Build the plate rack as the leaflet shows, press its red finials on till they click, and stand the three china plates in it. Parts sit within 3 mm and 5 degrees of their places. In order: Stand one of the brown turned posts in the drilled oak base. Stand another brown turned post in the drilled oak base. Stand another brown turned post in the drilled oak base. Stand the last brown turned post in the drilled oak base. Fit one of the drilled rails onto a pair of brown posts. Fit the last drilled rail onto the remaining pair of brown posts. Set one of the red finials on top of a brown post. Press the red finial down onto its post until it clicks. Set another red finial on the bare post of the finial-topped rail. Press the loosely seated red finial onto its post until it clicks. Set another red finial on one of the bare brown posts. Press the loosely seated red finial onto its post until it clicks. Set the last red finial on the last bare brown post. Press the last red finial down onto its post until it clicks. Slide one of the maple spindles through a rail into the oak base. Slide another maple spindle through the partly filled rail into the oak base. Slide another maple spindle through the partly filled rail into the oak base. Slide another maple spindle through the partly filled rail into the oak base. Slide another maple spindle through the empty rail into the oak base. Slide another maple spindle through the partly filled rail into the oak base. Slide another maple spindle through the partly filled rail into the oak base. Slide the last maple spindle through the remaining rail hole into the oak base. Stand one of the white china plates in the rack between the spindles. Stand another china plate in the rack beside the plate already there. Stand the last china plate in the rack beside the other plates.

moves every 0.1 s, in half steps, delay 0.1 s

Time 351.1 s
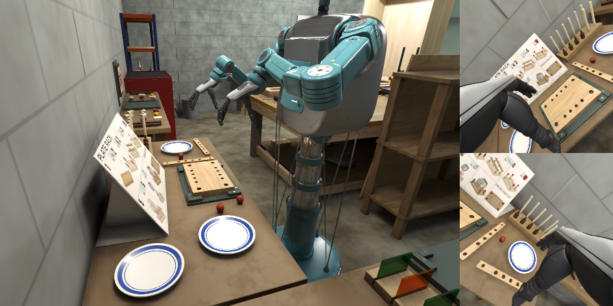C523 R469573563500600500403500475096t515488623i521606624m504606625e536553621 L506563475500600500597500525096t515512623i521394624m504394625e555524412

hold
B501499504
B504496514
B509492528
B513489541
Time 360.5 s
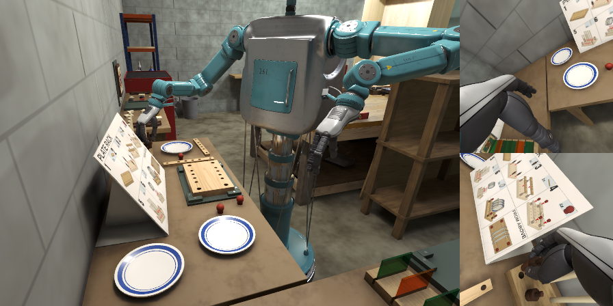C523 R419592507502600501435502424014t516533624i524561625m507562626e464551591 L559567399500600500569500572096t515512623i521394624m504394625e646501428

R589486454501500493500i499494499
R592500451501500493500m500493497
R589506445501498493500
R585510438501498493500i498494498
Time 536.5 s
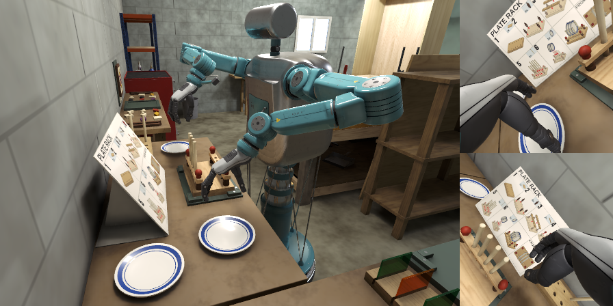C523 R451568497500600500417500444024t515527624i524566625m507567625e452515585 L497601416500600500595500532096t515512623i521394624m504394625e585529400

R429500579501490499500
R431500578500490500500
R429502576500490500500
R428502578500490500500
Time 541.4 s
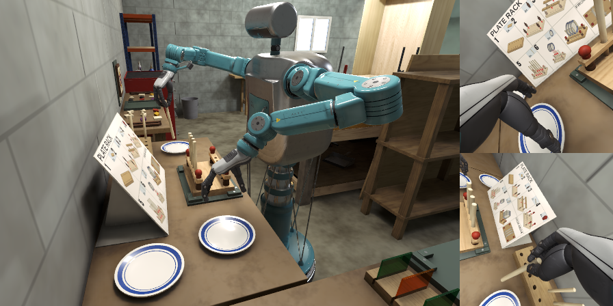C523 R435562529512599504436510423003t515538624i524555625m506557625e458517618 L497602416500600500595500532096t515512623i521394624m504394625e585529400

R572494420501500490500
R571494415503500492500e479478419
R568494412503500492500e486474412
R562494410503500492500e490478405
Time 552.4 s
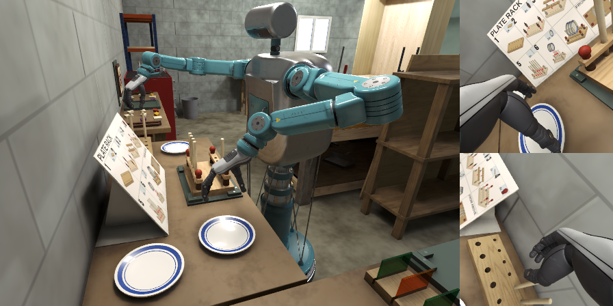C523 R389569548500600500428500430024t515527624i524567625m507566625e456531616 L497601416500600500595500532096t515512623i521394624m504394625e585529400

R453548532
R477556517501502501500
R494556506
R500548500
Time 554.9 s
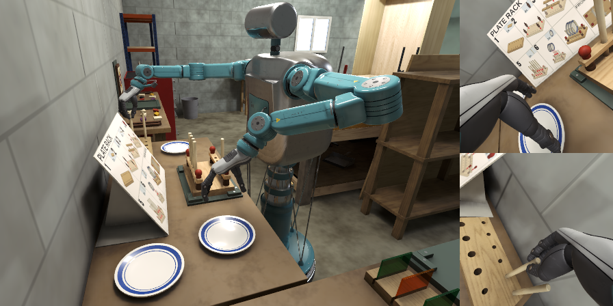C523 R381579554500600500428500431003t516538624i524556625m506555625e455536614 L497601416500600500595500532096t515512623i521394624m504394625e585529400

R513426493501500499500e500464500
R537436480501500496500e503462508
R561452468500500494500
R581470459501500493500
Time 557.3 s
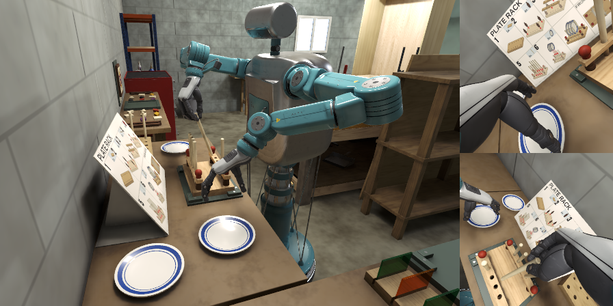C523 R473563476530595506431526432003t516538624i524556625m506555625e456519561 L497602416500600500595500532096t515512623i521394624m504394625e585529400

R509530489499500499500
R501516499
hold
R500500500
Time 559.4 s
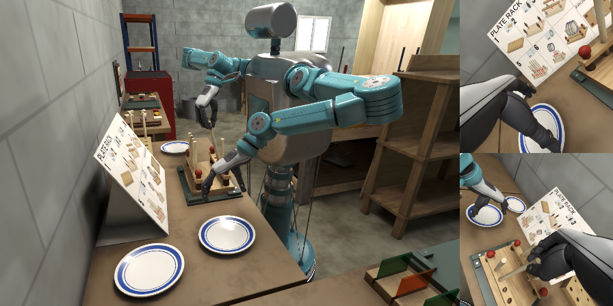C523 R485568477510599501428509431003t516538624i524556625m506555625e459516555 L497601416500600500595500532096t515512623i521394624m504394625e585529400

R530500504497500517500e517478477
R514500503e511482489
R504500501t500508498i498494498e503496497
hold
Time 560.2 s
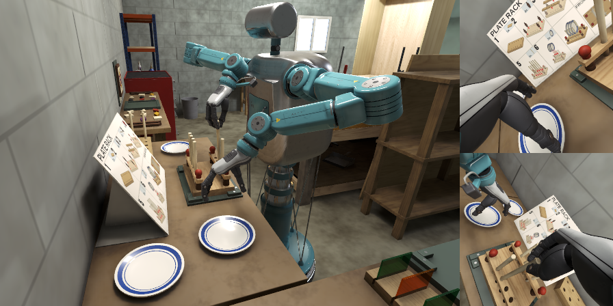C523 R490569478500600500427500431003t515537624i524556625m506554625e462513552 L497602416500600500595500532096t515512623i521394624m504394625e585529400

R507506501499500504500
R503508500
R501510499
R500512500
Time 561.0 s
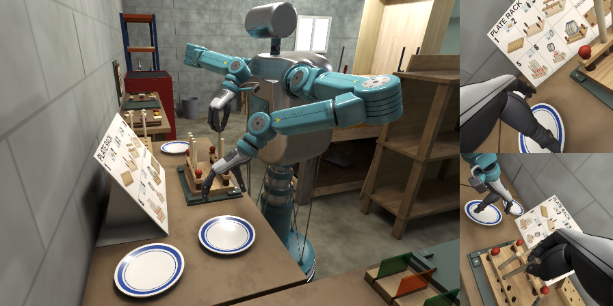C523 R491573478498600499427498431003t515537624i524556625m506554625e462515550 L497601416500600500595500532096t515512623i521394624m504394625e585529400

R500512500e497518497
R500512500e497520497
R500510500e497522497
R500510500e499522496
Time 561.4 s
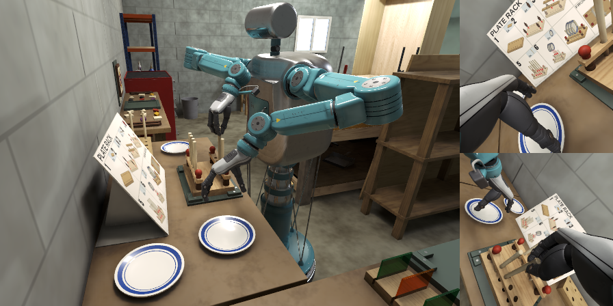C523 R491575478498600500427498431003t515537624i524556625m506554625e461519550 L497601416500600500595500532096t515512623i521394624m504394625e585529400

R500512500e499522496
R500512500e499518499
R500510500e500520497
R501512501e499520499
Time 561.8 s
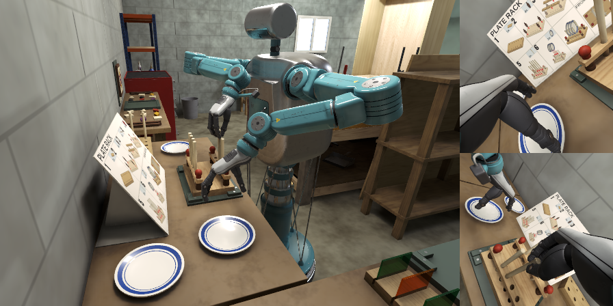C523 R491578478498600499427498431003t515537624i524556625m506554625e461523550 L497601416500600500595500532096t515512623i521394624m504394625e585529400

R499512501e500522497
R499512501e499518501
R500512500e499518501
R501512499e500518497
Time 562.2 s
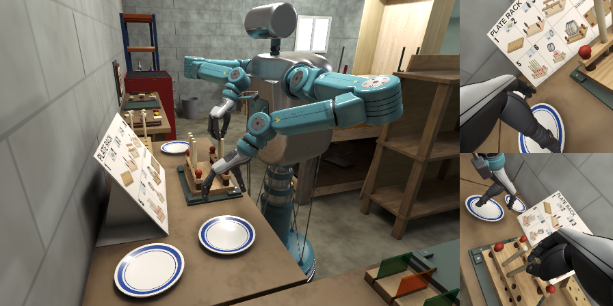C523 R491580478498600499428498431003t515537624i524556625m506554625e460527550 L497601416500600500595500532096t515512623i521394624m504394625e585529400

R500512500e500520497
R500510500e500520500
R500510500e500518500
R500508500e500512500
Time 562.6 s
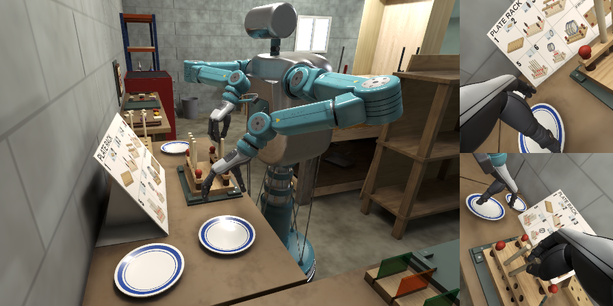C523 R491583478498600499427498431003t515537624i524556625m506554625e460531550 L497601416500600500595500532096t515512623i521394624m504394625e585529400

hold
R500500500
hold
hold
hold
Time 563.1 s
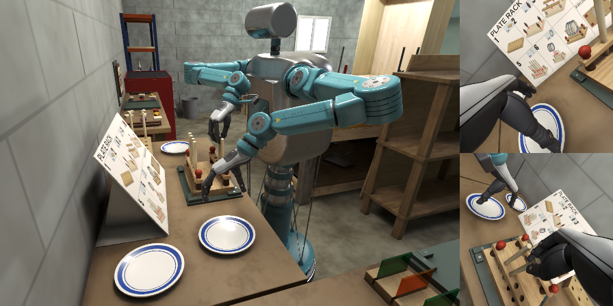C523 R491583478498600499427498431004t515536624i524556626m506554625e460532550 L497601416500600500595500532096t515512623i521394624m504394625e585529400

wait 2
Rt500505498i499497499m500498499
Rt500501500i500499500m500499500
Rt500499500i500501500m500501500
Rt500499500i500502500m500502500
Rt500498500i500502500m500503500
Rt500498500i500503500m500503500
Rt500495500i500505500m500507500
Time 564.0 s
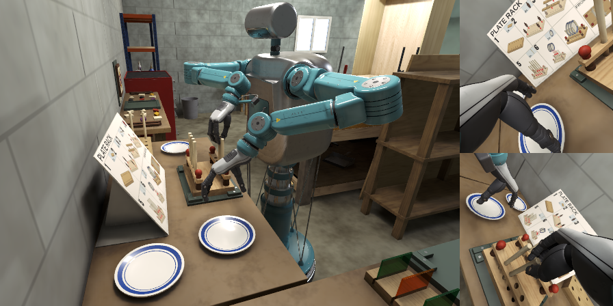C523 R491583478498600499427498431009t515534625i524558626m506557625e460532550 L497601416500600500595500532096t515512623i521394624m504394625e585529400

Rt500497500m500505500
hold
Rm500501500
R500488500
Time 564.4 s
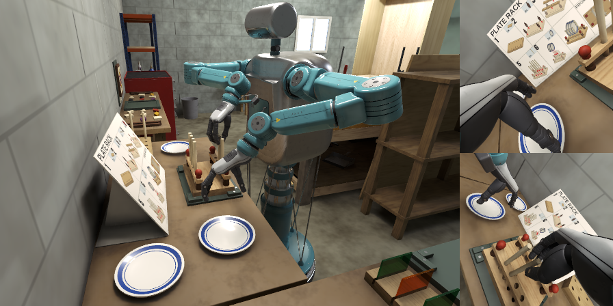C523 R491583478498600499427498431017t515531625i524563626m506562625e460532550 L497601416500600500595500532096t515512623i521394624m504394625e585529400

R500464500
R496446504t500496500i500504500m500504500
R487440513e496448516
R470446527e487438538
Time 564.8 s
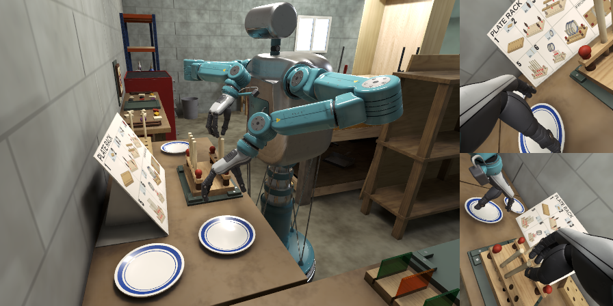C523 R490573479498600499427498431022t515528625i524566626m506565625e460525551 L497602416500600500595500532096t515512623i521394624m504394625e585529400

R448460547e474458568
R431476563
R422490572501500499500
R423496573e471520607
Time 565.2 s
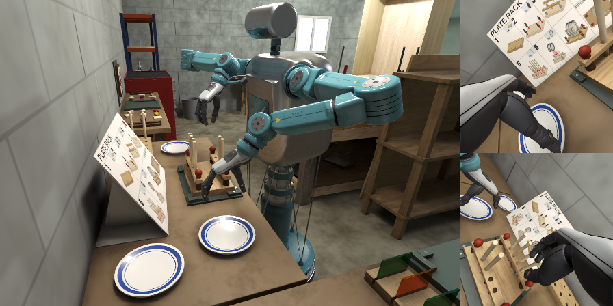C523 R476567492498600499428498431025t515527625i524567626m506566625e453520570 L497602416500600500595500532096t515512623i521394624m504394625e585529400

R423500573
R422502572
R422502572
R422500572
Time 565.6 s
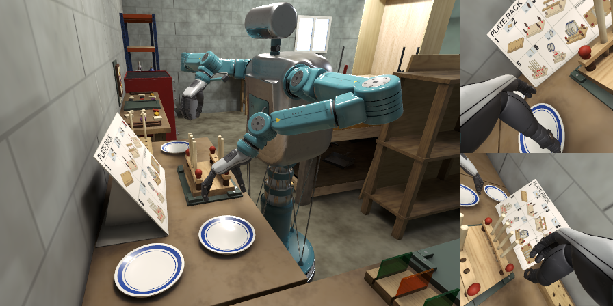C523 R459567507498600500428498431025t515527625i524567626m506566625e451525593 L497601416500600500595500532096t515512623i521394624m504394625e585529400

R422500572
R422502572
R422502572501500499500e525506585
R422500572e528502576
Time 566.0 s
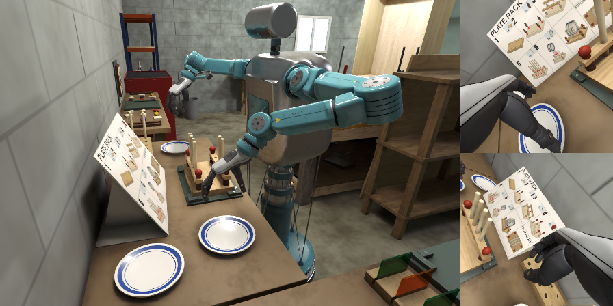C523 R443567523499600500428499431025t515527625i524567626m506566625e455528613 L497601416500600500595500532096t515512623i521394624m504394625e585529400

R422500572
R422502572
R422500572
R422500572
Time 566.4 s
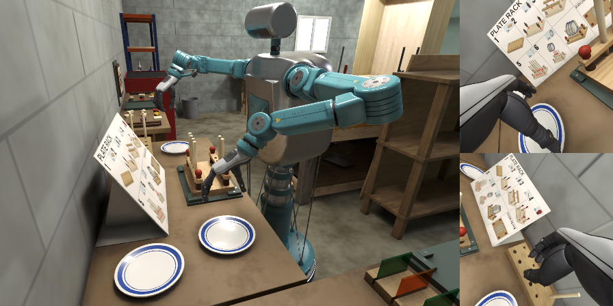C523 R426567539499600500428499431025t515527625i524567626m506566625e461529626 L497602416500600500595500532096t515512623i521394624m504394625e585529400

R422500572500500500500
R422502572
R422502572e513498518
R422504572
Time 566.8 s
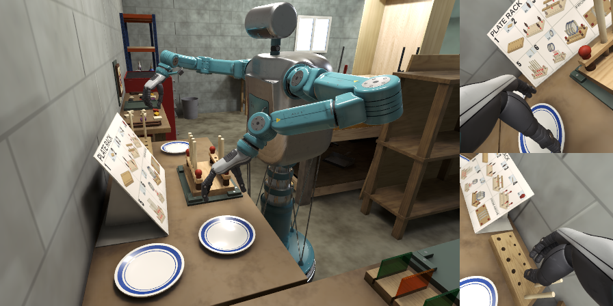C523 R409568555500600500428500431025t515527625i524567626m506566625e465530632 L497602416500600500595500532096t515512623i521394624m504394625e585529400

R422508572
R431520566501500499500
R445536552
R462548535
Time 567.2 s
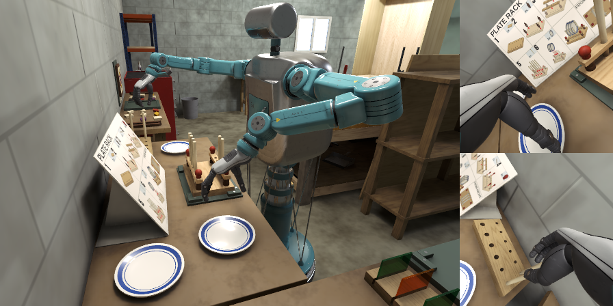C523 R394572569500600500428500431025t515527625i524567626m506566625e465532632 L497601416500600500595500532096t515512623i521394624m504394625e585529400

R483554517
R496552504
R500546500
R500532500
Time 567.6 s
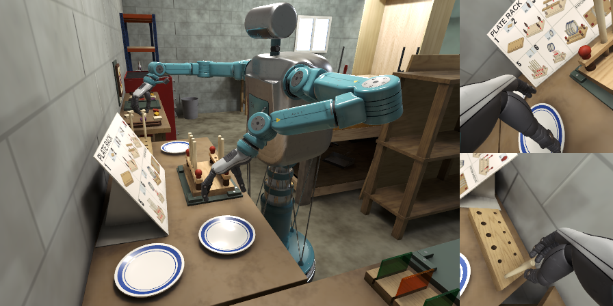C523 R392583571500600500428500431025t515527625i524567626m506566625e465536632 L497601416500600500595500532096t515512623i521394624m504394625e585529400

R500514500
R500504500
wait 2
R501500499
Rt500505500i500496500m500497500
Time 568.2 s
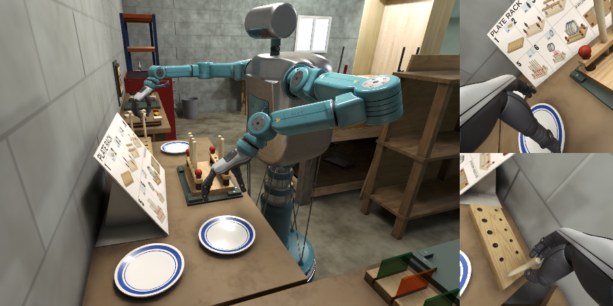C523 R392585571500600500428500431025t515527625i524567626m506566625e465537632 L497601416500600500595500532096t515512623i521394624m504394625e585529400

R500502500t500507500i500494500m500495500
Rt500507500i500494500m500495500
Rt500506500i500494500m500495500
Rt500505500i500494500m500495500
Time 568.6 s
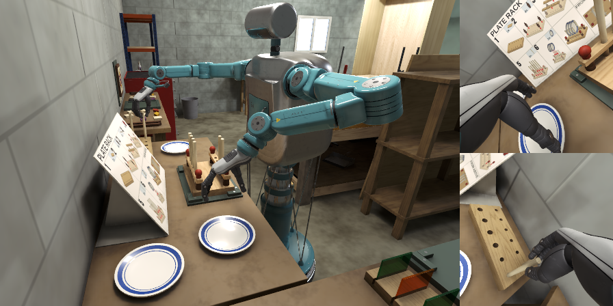C523 R392585571500600500428500431012t515534625i524561626m506561625e465537632 L497601416500600500595500532096t515512623i521394624m504394625e585529400

Rt500505500i500493500m500495500
Rt500506500i500493500m500495500
Rt500503499i499498499m500499499
R500500500t501507497i498497498m500498498
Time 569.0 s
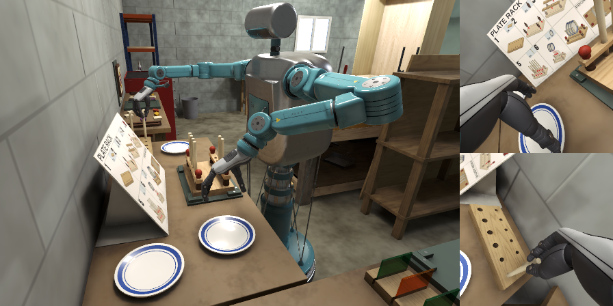C523 R392585571500600500428500431004t515537626i525555627m506557626e465537632 L497601416500600500595500532096t515512623i521394624m504394625e585529400

Rt501511495i498496497m500496497
R500496500t501511496m500495498
R500480500i499495498
R500460500e501482501
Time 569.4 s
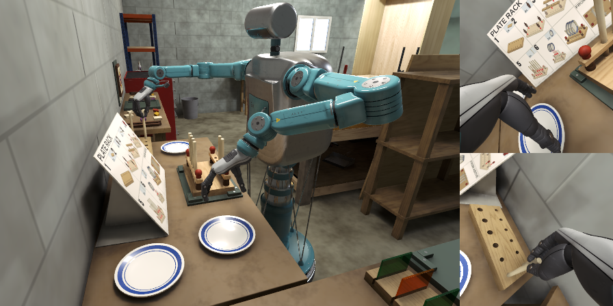C523 R392585571500600500428500431003t515538624i524555625m506558625e465537632 L497601416500600500595500532096t515512623i521394624m504394625e585529400

R500440500e500474500
R504428496e497472497
R517434480500500497500e496472496
R533444462500500494500e496478493
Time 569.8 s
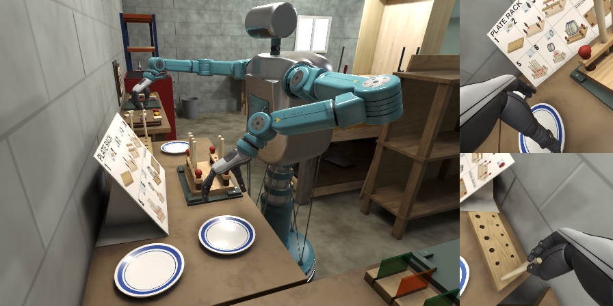C523 R393571570500600500428500431003t515539624i524555625m507558625e465531631 L497602416500600500595500532096t515512623i521394624m504394625e585529400

R550460442e493484490
R562474427500500494500
R569488422501500493500
R569492422503500492500
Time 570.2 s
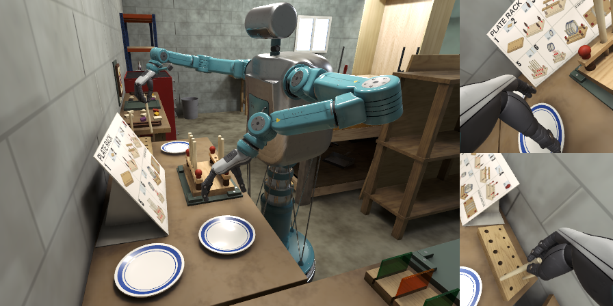C523 R404564557504600501428503431003t515539624i524555625m507558625e463528629 L497602416500600500595500532096t515512623i521394624m504394625e585529400

R571494421501500490500
R570494420500500492500
R568494421500500492500e479484456
R568494421501500490500e478482449
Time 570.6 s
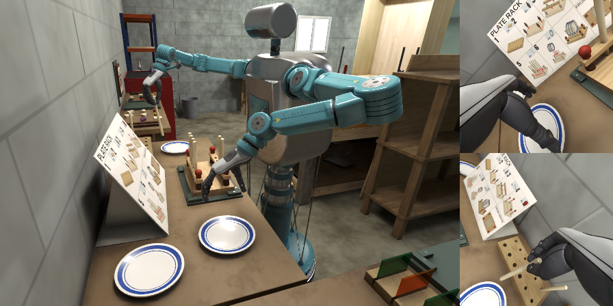C523 R419562540510600502428508431003t515539624i524555625m507558625e458526621 L497601416500600500595500532096t515512623i521394624m504394625e585529400

R569496422501500490500e478484443
R569496422501500490500e479484439
R568494421501500490500
R570494420501500490500
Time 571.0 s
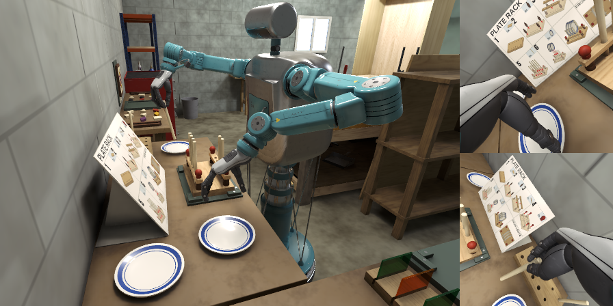C523 R435561523517599503429514431003t515539624i524555625m507558625e454522607 L497601416500600500595500532096t515512623i521394624m504394625e585529400

R571494421500500492500
R569494422500500492500
R568494421500498492500
R568496421500498492500m499494497e500482418
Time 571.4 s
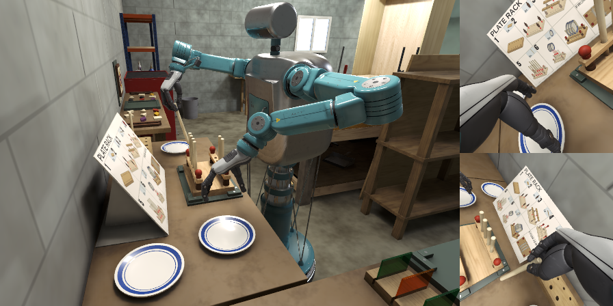C523 R450560505523597504430520432003t515539624i524555625m507558625e451520590 L497601416500600500595500532096t515512623i521394624m504394625e585529400

R571498421500500492500
R568502424501500493500
R562516429500500494500
R554528441500500494500
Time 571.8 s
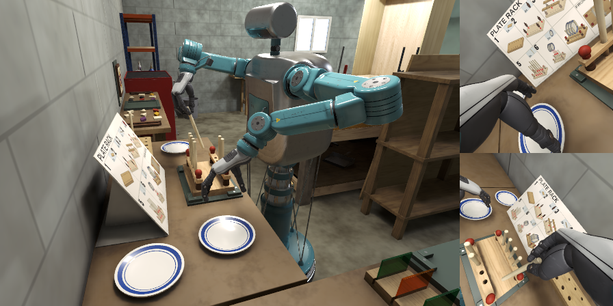C523 R465560488529596505431524431002t515539624i524555625m506557625e453518572 L497601416500600500595500532096t515512623i521394624m504394625e585529400

R533536465
R513534484
R504522496
hold
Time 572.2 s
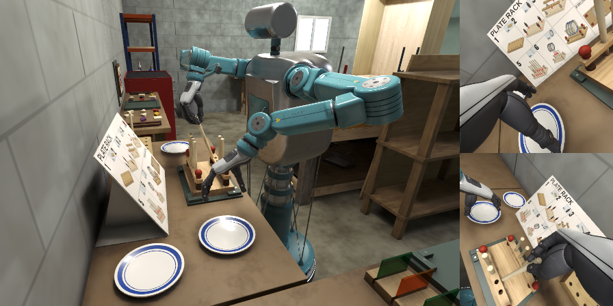C523 R471567482531595506432526432002t515539624i524555625m506557625e454522567 L497601416500600500595500532096t515512623i521394624m504394625e585529400

hold
hold
R521500507499500501500
R541502513497500503500
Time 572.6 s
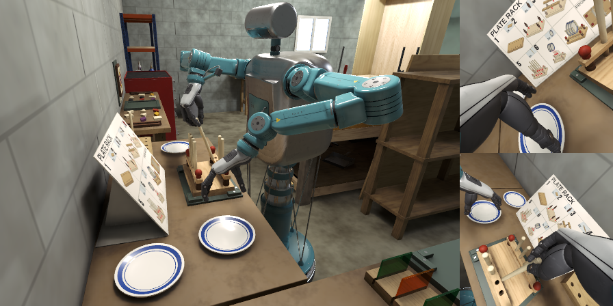C523 R473568482530595505432525431002t515539624i524555625m506557625e454522567 L497602416500600500595500532096t515512623i521394624m504394625e585529400

R533504510
R511506503
R500506500
R497506500
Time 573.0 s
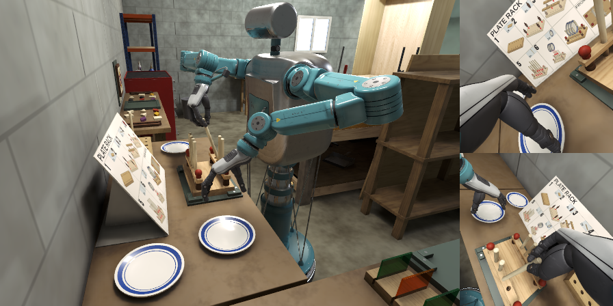C523 R477569483529596504432524431002t515539624i524555625m506557625e454522567 L497602416500600500595500532096t515512623i521394624m504394625e585529400

R496504499
R493502499
R493502499
R496500499500500503500
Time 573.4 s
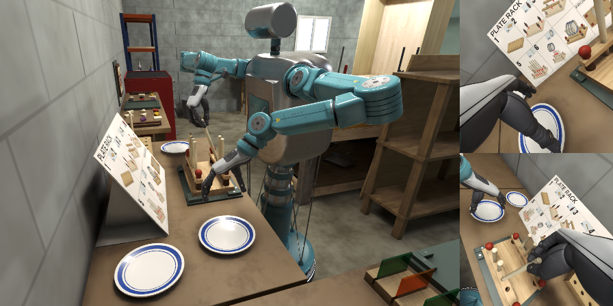C523 R476569483529595504432524431002t515539624i524555625m506557625e453522567 L497601416500600500595500532096t515512623i521394624m504394625e585529400

R513496501499500513500e504478496
R533494507496500524500
R542494509494500528500
R544496507496500527500t500509497
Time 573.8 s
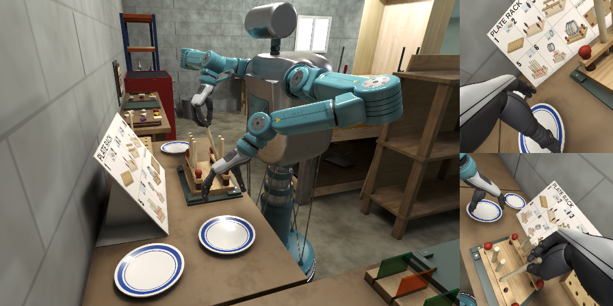C523 R481568484515599501429512431002t515539624i524555625m506557625e455517565 L497601416500600500595500532096t515512623i521394624m504394625e585529400

R541500507496500524500
R535500507497500520500
R521500504499500513500
hold
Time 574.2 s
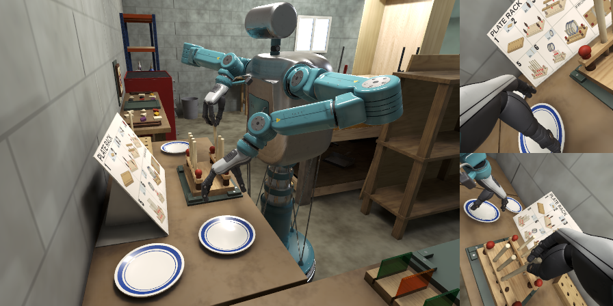C523 R487568485500600499428500431002t515539624i524555625m506557625e458513559 L497601416500600500595500532096t515512623i521394624m504394625e585529400

hold
hold
hold
R506502500
R510504501500500503500
